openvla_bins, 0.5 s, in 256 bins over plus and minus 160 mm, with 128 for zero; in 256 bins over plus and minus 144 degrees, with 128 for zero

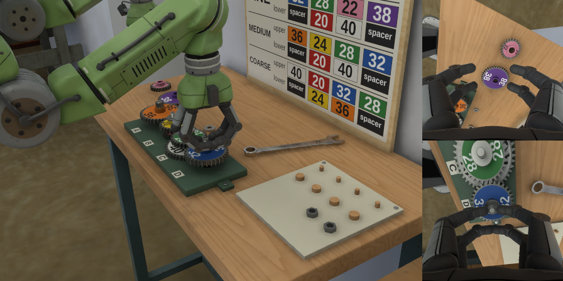R -4 12 838, 6 88 48, 94 -22 27, 12, tips 17 -14 131, 18 14 132, -18 5 128, -18 -5 127. L -160 -214 1194, 7 88 47, 64 -40 65, 55, tips 18 35 135, 18 -36 135, -18 -35 135, -18 35 135. Base. Camera 466, -7 -88 -47

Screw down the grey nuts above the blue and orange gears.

128 128 127 128 129 128 28 127 113 138 129 152 145 128 148 140 128 110 139 128 128 128 128 128 128 111 128 128 128 128 128 128 128 128 128 128 128 128 128 128 128
